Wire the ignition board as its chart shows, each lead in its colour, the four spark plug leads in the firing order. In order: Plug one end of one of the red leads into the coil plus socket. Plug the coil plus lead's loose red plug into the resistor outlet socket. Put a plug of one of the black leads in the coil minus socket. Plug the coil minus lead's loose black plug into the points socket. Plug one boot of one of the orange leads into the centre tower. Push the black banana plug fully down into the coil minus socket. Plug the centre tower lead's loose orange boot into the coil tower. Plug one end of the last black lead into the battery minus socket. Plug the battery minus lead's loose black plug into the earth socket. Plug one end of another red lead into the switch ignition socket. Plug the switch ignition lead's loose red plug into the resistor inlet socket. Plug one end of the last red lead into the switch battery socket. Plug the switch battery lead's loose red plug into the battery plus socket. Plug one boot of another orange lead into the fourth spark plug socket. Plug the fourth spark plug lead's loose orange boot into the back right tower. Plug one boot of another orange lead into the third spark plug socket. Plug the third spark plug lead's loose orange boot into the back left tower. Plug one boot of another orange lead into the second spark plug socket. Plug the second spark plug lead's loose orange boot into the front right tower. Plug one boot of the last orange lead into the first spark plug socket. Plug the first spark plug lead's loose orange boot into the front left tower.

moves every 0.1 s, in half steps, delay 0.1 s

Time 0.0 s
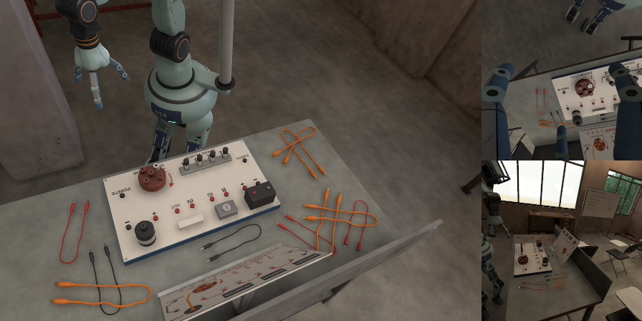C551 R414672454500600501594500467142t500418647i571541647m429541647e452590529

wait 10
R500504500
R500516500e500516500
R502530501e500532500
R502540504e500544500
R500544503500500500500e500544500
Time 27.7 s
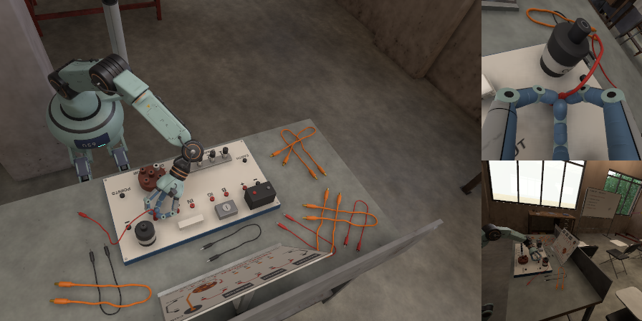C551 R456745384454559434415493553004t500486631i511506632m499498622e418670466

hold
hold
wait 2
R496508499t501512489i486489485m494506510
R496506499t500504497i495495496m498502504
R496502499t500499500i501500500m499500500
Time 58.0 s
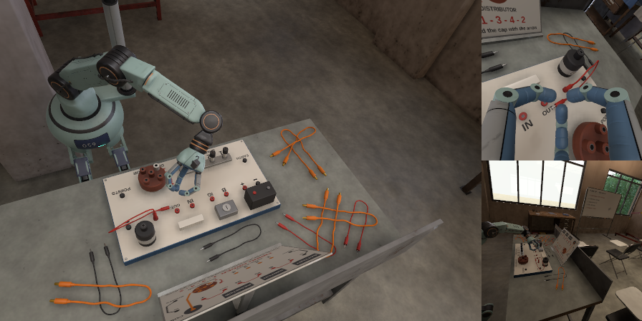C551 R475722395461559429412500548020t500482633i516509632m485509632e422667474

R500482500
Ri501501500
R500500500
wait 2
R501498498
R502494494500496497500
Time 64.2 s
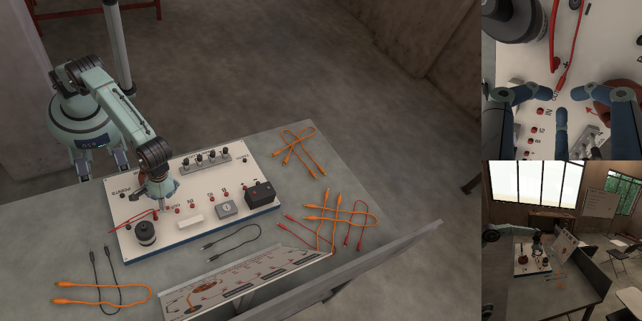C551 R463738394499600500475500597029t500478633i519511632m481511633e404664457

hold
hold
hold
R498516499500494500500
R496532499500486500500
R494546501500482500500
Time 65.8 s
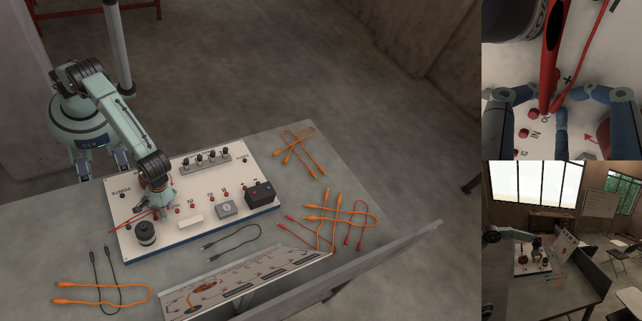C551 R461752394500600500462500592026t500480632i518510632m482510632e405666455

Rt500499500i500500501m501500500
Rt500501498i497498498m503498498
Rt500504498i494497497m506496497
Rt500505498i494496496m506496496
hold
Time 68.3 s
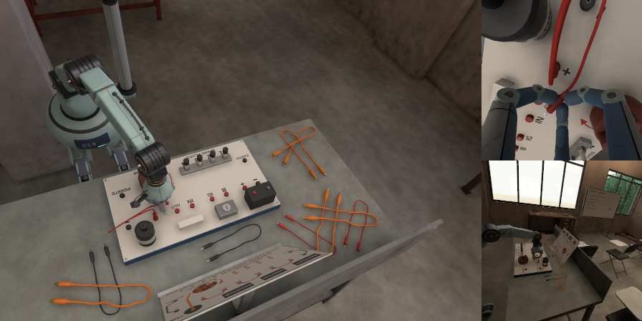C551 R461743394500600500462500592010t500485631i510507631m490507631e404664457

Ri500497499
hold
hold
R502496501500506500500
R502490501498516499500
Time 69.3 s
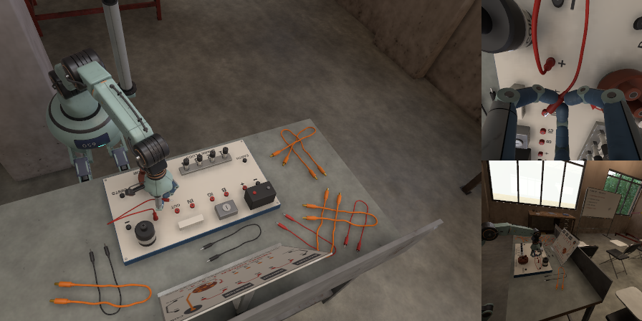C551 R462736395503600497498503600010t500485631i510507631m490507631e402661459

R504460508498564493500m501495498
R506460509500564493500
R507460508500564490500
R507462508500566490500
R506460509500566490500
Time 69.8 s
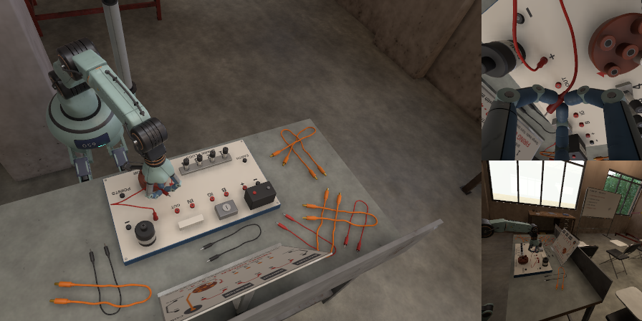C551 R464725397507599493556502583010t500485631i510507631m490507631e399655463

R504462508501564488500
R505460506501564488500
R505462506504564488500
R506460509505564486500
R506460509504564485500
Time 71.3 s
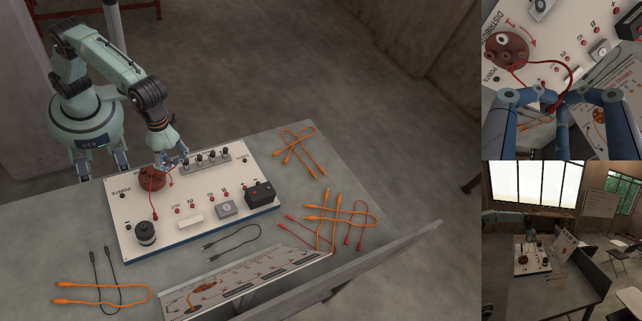C551 R471703406519597483560475424011t500485631i511506631m490507631e394645473

R503506502504514498500
hold
hold
R500516503507526498500
R504532505514554495500
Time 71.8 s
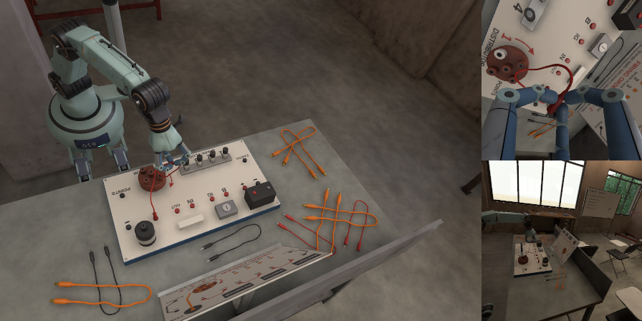C551 R472705407518597484549477416011t500485631i511506631m490507631e395645473

R508540506516562495500
R507540508515562496500
R507540508515564496500
R505538506514564498500
R505540506512564497500
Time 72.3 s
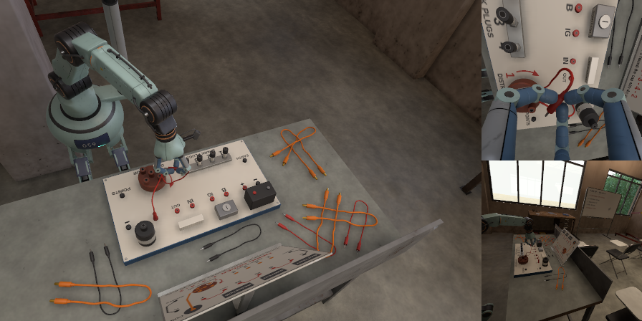C551 R473715409513598489491490401011t500485631i511506631m490507631e398648471

R507538508511564498500
R507538508511566498500
R508540506511566498500
R505540506510564500500
R505540506508564499500
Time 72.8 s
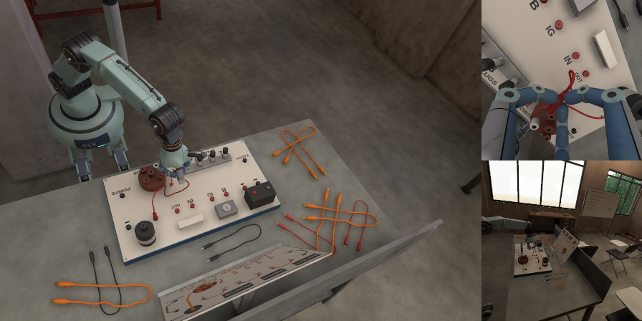C551 R475726411508599493435500424011t500485631i511506631m490507631e402652469

R506538505507564500500
R505540506507566500500
R507540508507566500500
R507538508506566502500
R506538505506562502500
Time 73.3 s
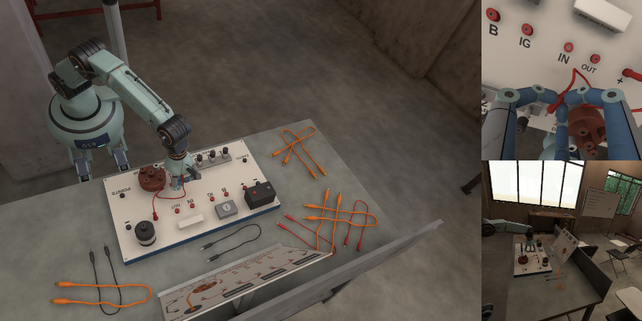C551 R476737413504600496403502477011t500485631i511506631m490507631e406657467

R506538505504560501500
R504536505503552502500
R504534505503540502500
R503530502502526501500
R502524501500514500500
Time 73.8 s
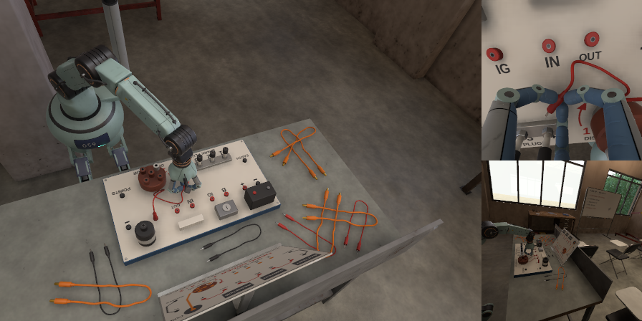C551 R478747414500600498403500524011t500485631i511506631m490507631e410662465

R499520502500506500500
R500514500
R500508500
Rt500503499i500498500m500497499
Rt500501500i500499500m500499500
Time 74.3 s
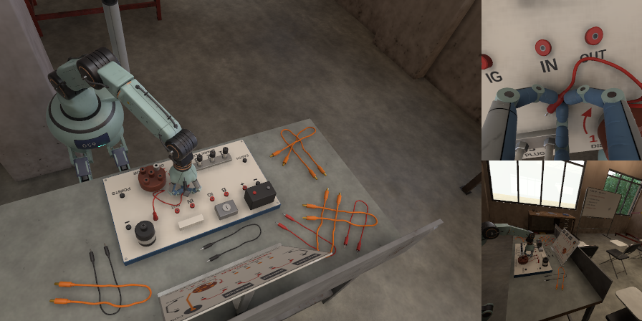C551 R478751414499600498404500528011t500485631i511506631m490507631e411663464

Rt500499500i501501500m499501500
Rt500497500i503502500m497501500
hold
Ri502501500m498501500
Rt500496499i504502500m495503500
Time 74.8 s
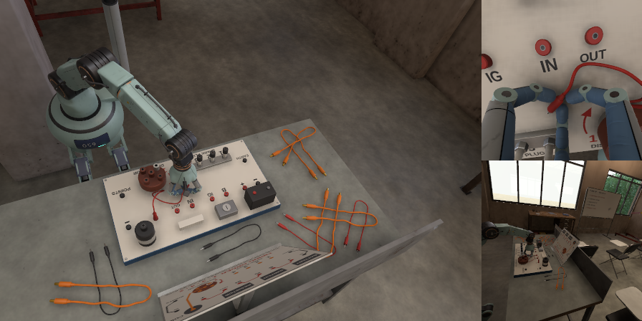C551 R478751414500600498404500528017t500482632i513508631m487508632e411663464

R500496500t500495500i505502501m495503501
R500492500t500494500i506503501m494503501
R500484500500496500500t500497501
R500480500500490500500t500500501i503502501
R500478500500478500500m498500500
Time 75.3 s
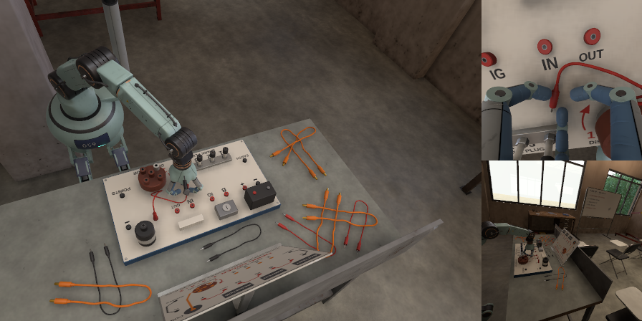C551 R478749414500600498403500526030t500475632i519511632m481512632e411663465

R500478500500466500500m499500500
R500484497500454500500
R500490497502444501500
R498496499500438503500
R498498499499434502500
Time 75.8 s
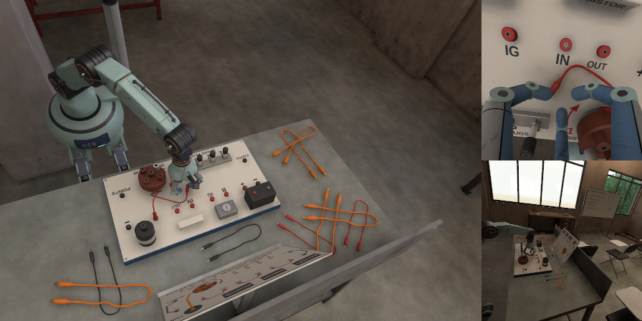C551 R478744414500600499401500486031t500477633i520512632m480512633e410662465

R498496499500434500500
R498496499500436500500
R500498497500434500500
R500498497500434503500
R498498499500434503500
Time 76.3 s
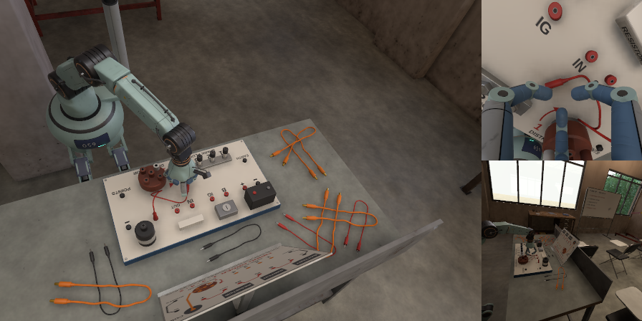C551 R477744414500600499429500430031t500477633i520512632m480512633e410661465

R498498499500434500500
R498496499500436500500
R500496497500436500500
R500498497500434500500
R498498499499434502500
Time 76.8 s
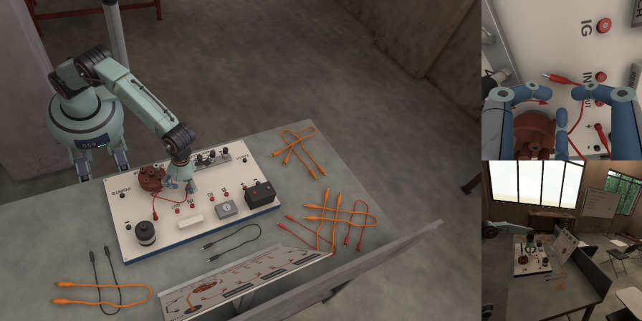C551 R477743413500600499484499401031t500477633i520512632m480512633e410661465

R498498499500434503500
R498498499502434501500
R500498497500434500500
R498496499500436500500
R498496499500434500500
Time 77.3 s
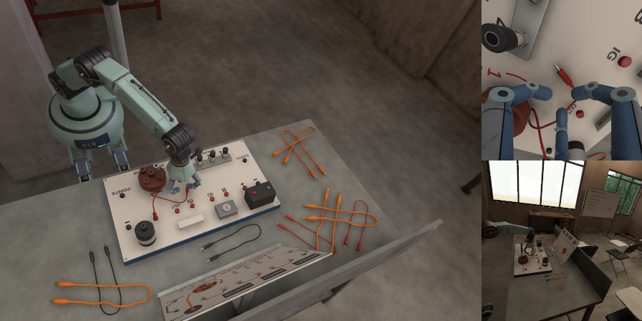C551 R477742413500600500545500411031t500477633i520512632m480512633e410661465

R500498497500434500500
R500498497499434502500
R498498499499434502500
R500498500502434501500
R498496499502436501500
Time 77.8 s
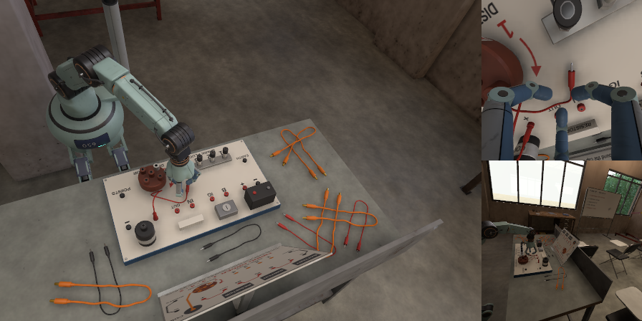C551 R476741412500600500589500455031t500477633i520512632m480512633e409661465

R498498499500436500500
R498498499500434500500
R498496499499434502500
R501496498499434502500
R501498498500434500500
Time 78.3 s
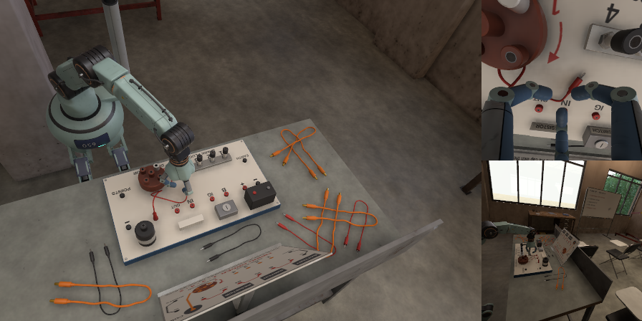C551 R476741412499600500599501516031t500477633i520512632m480512633e409662464

R498498499500436500500
R498498499500436500500
R498498499500434500500t500501500i499500500m501499500
R500498497500434500500
R500496497499436502500
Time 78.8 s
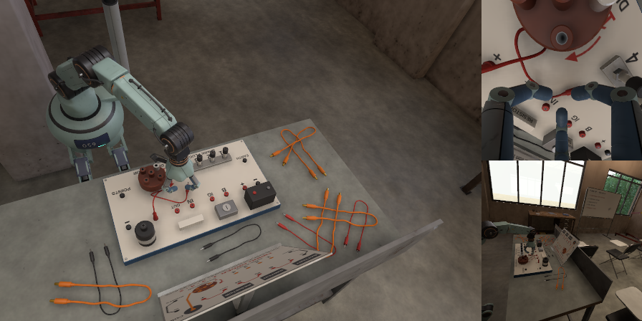C551 R476740411500600500571500571030t500477633i520512632m480512633e409661464

R498496499499436502500
R500498500500436500500
R498498499500444500500
R498498499500456500500
R500498500500476500500
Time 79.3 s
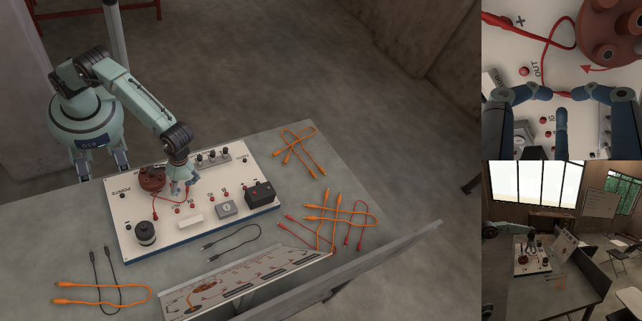C551 R475739411500600500521500598029t500478633i520512632m481511632e409661464

R500500500
hold
hold
R500500500500494500500
R500500500500486500500
hold
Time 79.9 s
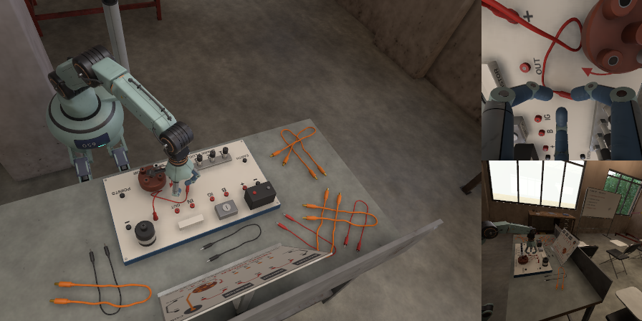C551 R475739411500600500513500599029t500478633i520512632m481511632e409661464

hold
hold
R503498502500490500500
R506498505500478500500
R510500507500462500500
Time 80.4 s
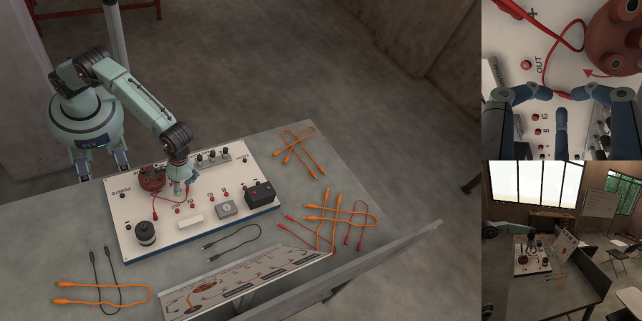C551 R476739411500600500505500600029t500478633i520512632m481511632e409661464

R513500510500448500500
R517500510500440500500
R517498510499442502500
R512500507499458502500
R508500506500472500500
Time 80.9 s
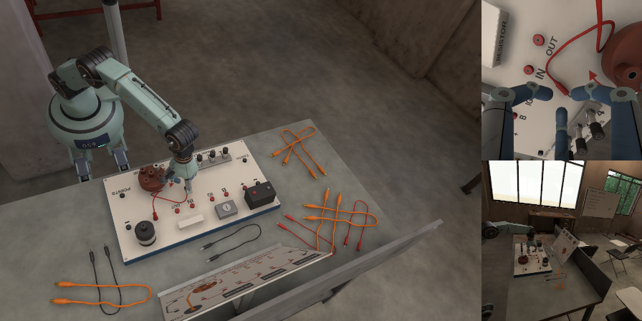C551 R479739414500600500459500591029t500478633i520512632m481511632e411663465

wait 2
R500500500500500500500
hold
R500502500
R502516497
R504532495
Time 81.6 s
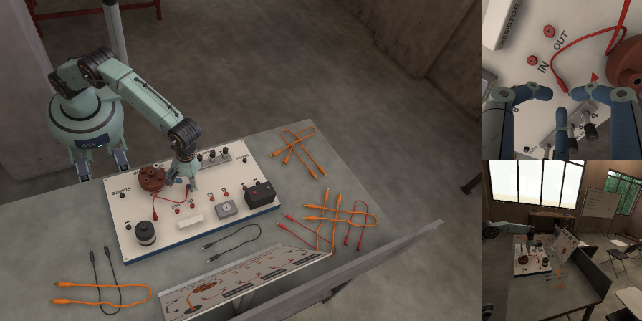C551 R481739415500600500448500585029t500478633i520512632m481511632e412663465

R506546495
R508552496
R505540496
R501522498
hold
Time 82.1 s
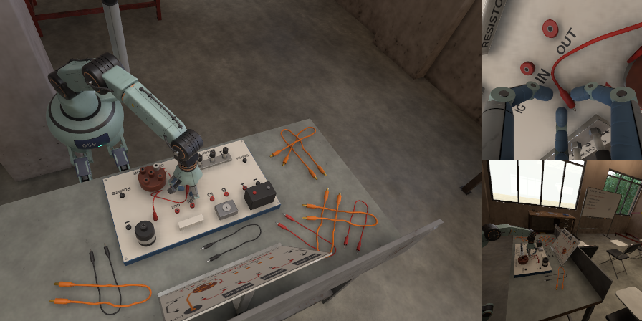C551 R482750413499600500448500585029t500478633i520512632m481511632e414667463

hold
hold
R500504500t500501499i499499499m502499499
R500508500t500503498i496497498m504498498
R500508500t500505500i496498500m504498500
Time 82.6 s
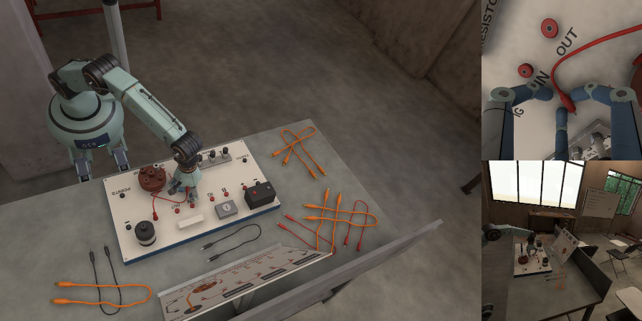C551 R482751413500600500448500585028t500478632i519511632m481511632e414668463

R500504500i497498501m503498501
R500504500t500503501i497498501m503498501
Rt500503501i496498501m503498501
Rt500503500m504498500
Rt500504500i501501500m499501500
